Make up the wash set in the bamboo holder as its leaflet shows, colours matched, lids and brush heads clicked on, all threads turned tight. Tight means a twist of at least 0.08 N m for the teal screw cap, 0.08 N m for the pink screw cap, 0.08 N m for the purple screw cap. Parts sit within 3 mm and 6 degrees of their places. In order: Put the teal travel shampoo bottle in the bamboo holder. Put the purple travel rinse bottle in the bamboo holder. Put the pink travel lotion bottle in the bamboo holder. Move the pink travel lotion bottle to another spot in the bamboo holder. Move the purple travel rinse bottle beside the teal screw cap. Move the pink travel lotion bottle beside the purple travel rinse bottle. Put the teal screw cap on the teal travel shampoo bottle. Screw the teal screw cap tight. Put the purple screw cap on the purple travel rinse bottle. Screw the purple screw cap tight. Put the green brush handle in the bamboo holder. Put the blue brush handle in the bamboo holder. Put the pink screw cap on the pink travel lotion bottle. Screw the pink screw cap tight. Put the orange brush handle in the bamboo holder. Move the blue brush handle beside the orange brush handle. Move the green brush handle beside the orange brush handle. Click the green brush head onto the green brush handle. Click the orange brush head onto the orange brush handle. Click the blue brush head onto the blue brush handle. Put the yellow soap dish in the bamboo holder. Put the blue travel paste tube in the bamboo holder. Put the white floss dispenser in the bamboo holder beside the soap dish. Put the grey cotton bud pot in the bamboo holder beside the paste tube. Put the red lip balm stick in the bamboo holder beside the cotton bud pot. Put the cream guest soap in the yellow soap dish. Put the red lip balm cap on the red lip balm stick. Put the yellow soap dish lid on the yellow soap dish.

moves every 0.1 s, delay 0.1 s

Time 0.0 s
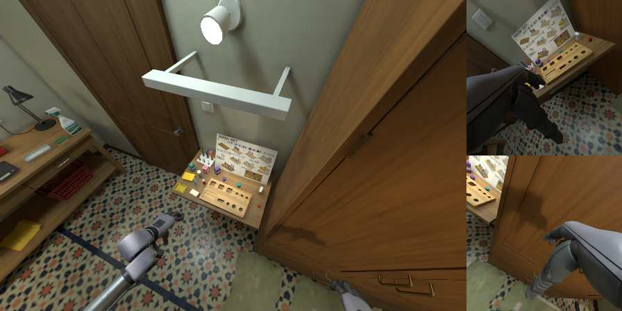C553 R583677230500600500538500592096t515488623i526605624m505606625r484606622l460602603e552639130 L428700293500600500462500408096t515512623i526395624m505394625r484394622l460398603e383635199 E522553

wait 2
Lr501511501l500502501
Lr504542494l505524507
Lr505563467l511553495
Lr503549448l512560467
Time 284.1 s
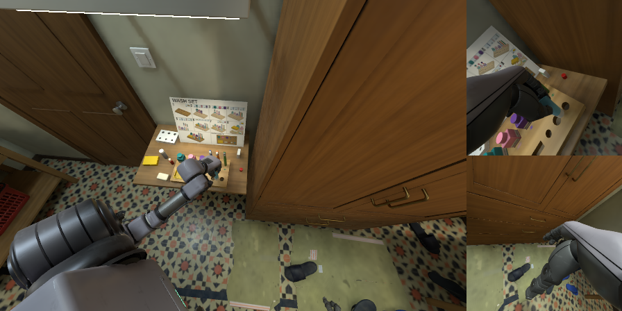C559 R580691197500600500571500570096t515488623i526605624m505606625r484606622l460602603e508632120 L481678333502600500447501415008t515467625i521444626m505445625r488457556l472460551e413648255 E545560

L514505504500474500500t502485495m500505497
L509508503500481501500
L503509501501488501500
L501507500
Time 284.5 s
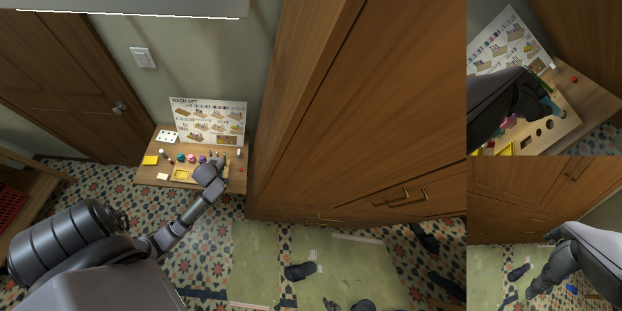C559 R580691197500600500571500570096t515488623i526605624m505606625r484606622l460602603e508632121 L487681334502600500479501402008t515467625i521444626m505445625r488457556l472460551e434653247 E545560

L501504500500498500500
hold
hold
hold
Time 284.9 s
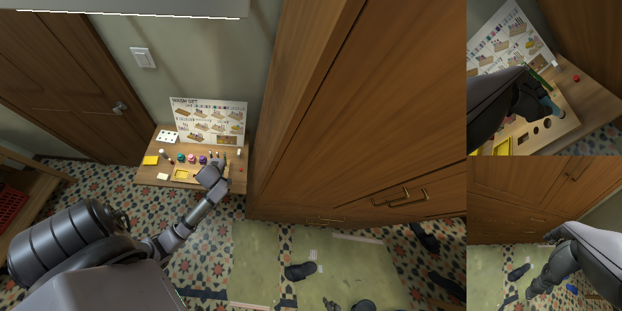C559 R580691197500600500571500570096t515488623i526605624m505606625r484606622l460602603e508632120 L487682335502600501484501401008t515467625i521444626m505445625r488457556l472460551e436653245 E545560

hold
hold
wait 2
L499500499
hold
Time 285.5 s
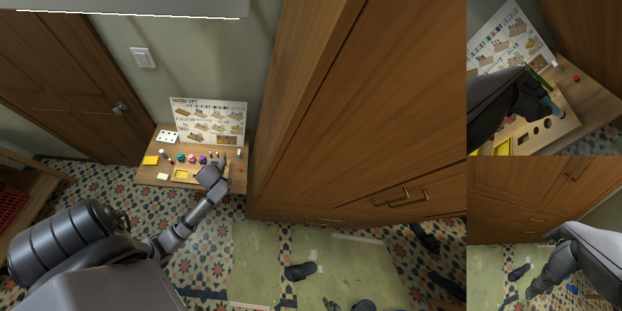C559 R580691197500600500571500570096t515488623i526605624m505606625r484606622l460602603e508632120 L487682334502600501484501401008t515467625i521444626m505445625r488457556l472460551e436653245 E545560

hold
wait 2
L499501500499501499500
L499501501498502498500t502485496i499511496m500504498
L499502501
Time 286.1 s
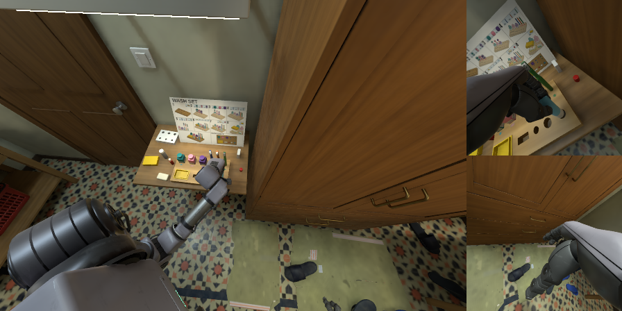C559 R580691197500600500571500570096t515488623i526605624m505606625r484606622l460602603e508632120 L487683334502600500484501401008t515467625i521444626m505445625r488457556l472460551e435653245 E545560

L499504501
L500506499
L500505500
L500505500
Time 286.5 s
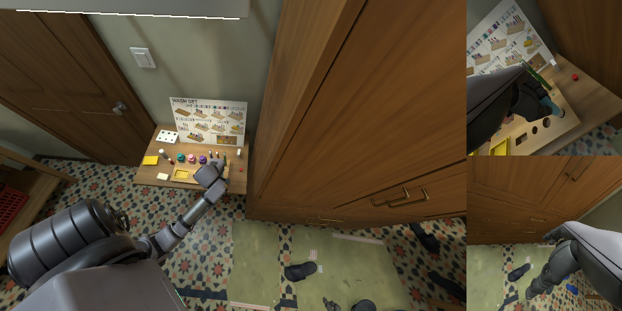C559 R580691197500600500571500570096t515488623i526605624m505606625r484606622l460602603e508632120 L486684334503600499482500402008t514467625i521444626m505444625r488457556l472460551e433652246 E545560

L500505500
L500506500
L500506500
L500506500
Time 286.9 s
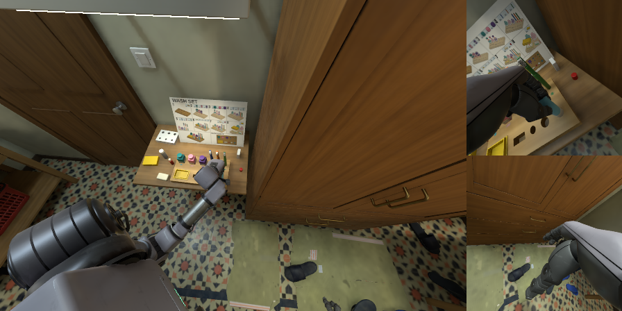C559 R580691197500600500571500570096t515488623i526605624m505606625r484606622l460602603e508632120 L486686334503600499482500402008t514467625i521444626m505444625r488457556l472460551e433652246 E545560

L500505500
L500506500
L500506500
L500506500
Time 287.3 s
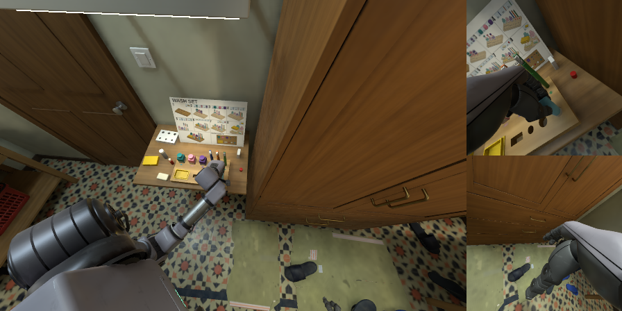C559 R580691197500600500571500570096t515488623i526605624m505606625r484606622l460602603e508632120 L487689334503600499482500402008t514467625i521444626m505444625r488457556l472460551e433652246 E545560

L500505500
hold
hold
hold
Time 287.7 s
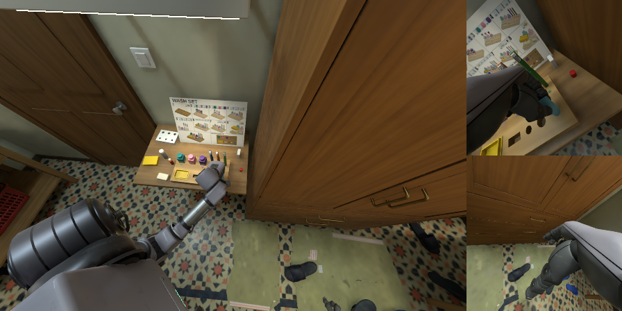C559 R580691197500600500571500570096t515488623i526605624m505606625r484606622l460602603e508632120 L487690335503600499482500402008t514467625i521444626m505444625r488457556l472460551e432652246 E545560

Lt503489497i499508497m500503499
Lt501496499i500503499m500501500
Lt500501500i500499500m500499500
hold
Lt500501500i500499500m500499500
Li500499500m500499500
Lt500503500i500497500m500497500
Lt500506499i501492499m500493499r500501503l500501502
